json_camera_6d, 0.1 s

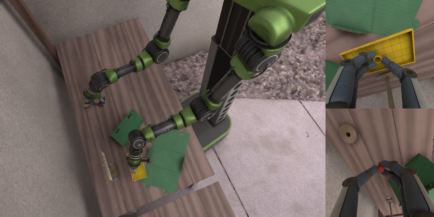R -374 -26 1354, 2 45 89, 99 -13 5, 5, tips 0 -11 145, 12 11 146, -12 10 147. L -145 302 1261, -6 43 90, -16 89 -43, 9, tips 0 12 145, 12 -17 147, -12 -13 146. Base. Camera 2194, -3 -41 -91
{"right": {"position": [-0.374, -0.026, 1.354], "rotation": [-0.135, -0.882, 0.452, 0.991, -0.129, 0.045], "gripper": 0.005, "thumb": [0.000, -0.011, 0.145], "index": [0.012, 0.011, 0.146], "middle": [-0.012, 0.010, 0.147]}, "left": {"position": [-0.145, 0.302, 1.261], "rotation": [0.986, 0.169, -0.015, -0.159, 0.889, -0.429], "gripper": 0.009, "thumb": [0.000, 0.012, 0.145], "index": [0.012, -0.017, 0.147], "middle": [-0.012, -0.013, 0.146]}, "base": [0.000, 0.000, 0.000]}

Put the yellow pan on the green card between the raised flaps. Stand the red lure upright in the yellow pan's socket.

{"right": {"position": [-0.317, -0.012, 1.310], "rotation": [-0.202, -0.860, 0.468, 0.978, -0.199, 0.056], "gripper": 0.000, "thumb": [0.000, -0.003, 0.141], "index": [0.012, 0.004, 0.142], "middle": [-0.012, 0.002, 0.143]}, "left": {"position": [-0.117, 0.291, 1.255], "rotation": [0.999, -0.022, 0.047, 0.041, 0.898, -0.437], "gripper": 0.000, "thumb": [0.000, 0.001, 0.141], "index": [0.012, -0.007, 0.143], "middle": [-0.012, -0.006, 0.144]}, "base": [0.000, 0.000, 0.000]}
